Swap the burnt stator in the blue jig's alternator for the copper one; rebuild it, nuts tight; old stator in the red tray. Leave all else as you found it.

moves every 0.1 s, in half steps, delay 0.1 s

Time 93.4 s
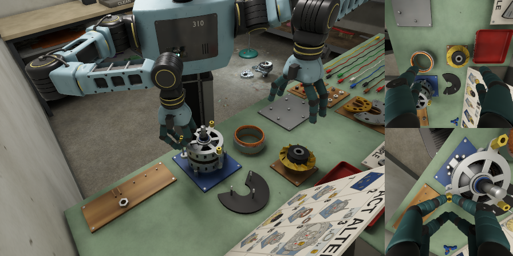C541 R480621373500600500598500479006t519490628i519512630m481504629r481495629e405570387 L558598377500600500559500419110t519563631i519437631m481437631r481563632e606547437

R493470498500508500500
R476464485500540500500
R452468471500578500500
R434478460500612500500e451486522
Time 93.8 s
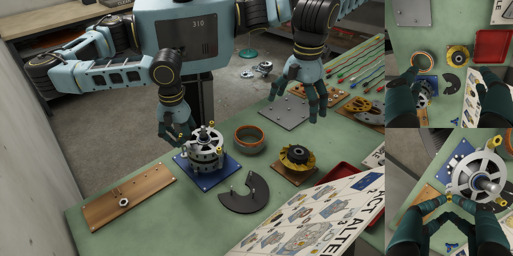C541 R479617372500600500595500469006t519490628i519512630m481504629r481495629e403568387 L558598377500600500559500419110t519563631i519437631m481437631r481563632e606547437

R423486456500630500500e445486527
R422492457500638500500
R424496460498640501500
R428502462498640501500
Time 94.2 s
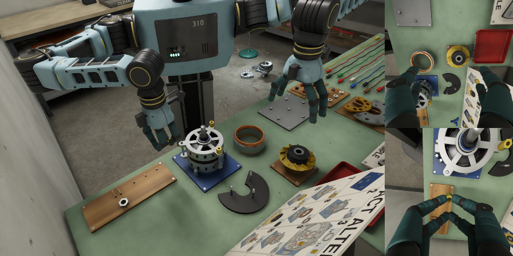C541 R467615365500600501553500415006t519490628i519512630m481504629r481495629e394566392 L558598377500600500559500419110t519563631i519437631m481437631r481563632e606546437

R431512462498640501500
R430536465500640500500
R430564468500640500500i500454454
R432596471500634500500
